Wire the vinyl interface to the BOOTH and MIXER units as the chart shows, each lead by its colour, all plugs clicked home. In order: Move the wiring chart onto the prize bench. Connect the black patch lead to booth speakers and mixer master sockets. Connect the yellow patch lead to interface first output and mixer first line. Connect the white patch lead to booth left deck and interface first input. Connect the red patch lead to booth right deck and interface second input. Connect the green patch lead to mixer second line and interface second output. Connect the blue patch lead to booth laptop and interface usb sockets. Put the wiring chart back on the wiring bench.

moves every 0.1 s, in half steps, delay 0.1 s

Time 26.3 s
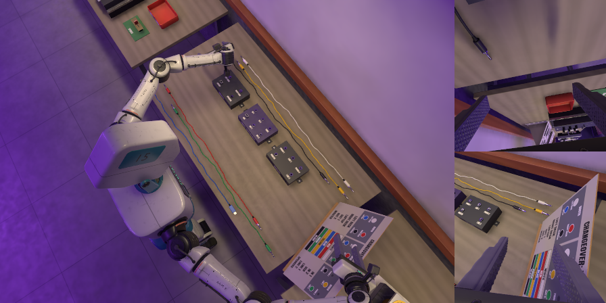C572 R585791258513577562582527450069e505763207 L456832495466567566411500454128e411769426

R487518549473476493500 L499502502
R488520548473476493500
R486522547473476493500
R487522545472478495500e518484540
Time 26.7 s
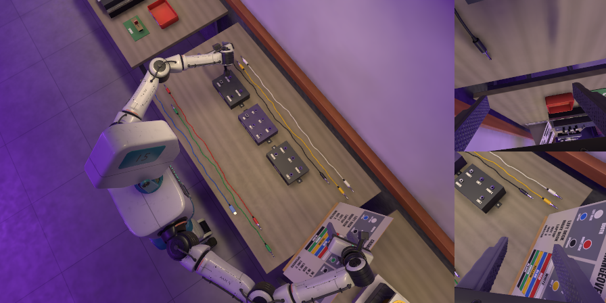C572 R582795269507588547592512462069e510761214 L456832495465567566411500454128e411769426

R488524543472478495500e518482543
R488526543473476493500e516488539
R490528542473476493500
R491528540473476493468 L500500500500500500460
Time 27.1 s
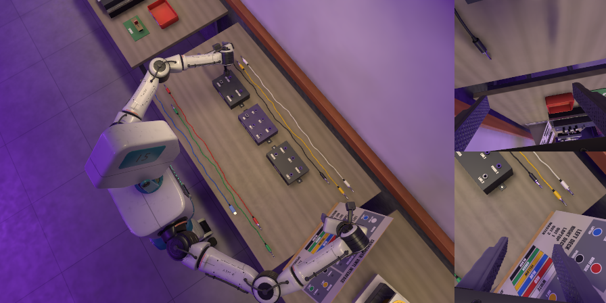C572 R579801279505596528598501478069e514757223 L456832495465567566411500454128e411769426

R491528540473476493500 L500500500500500500460
R491530540473478493500 L500500500500500500460
R491530540473478493500
R491530540473476493500 L500500500500500500460
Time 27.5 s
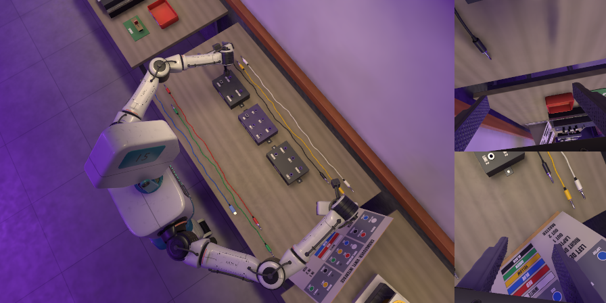C572 R577807288507599508600493497069e517756234 L456832495465567566411500454120e411769426

R494530540473476493500 L500500500500500500460
R494530540473476493500 L499500502500500500460
R492530539473476493500 L499500502500500500460
R493532537473478493500 L498500499500500500471
